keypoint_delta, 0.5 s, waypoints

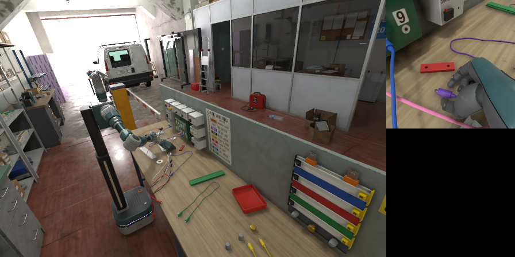R -280 885 1465, 34 81 48, 78 4 -62, 12, tips 15 28 124, 16 67 125, 6 44 73, -10 40 65, -21 39 59. Base. Camera 1763, -5 44 90, 99 11 0

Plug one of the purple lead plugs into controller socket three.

R499501499497499503504500497t500499501i499500501m500500501r500500501l500501500 B500500500
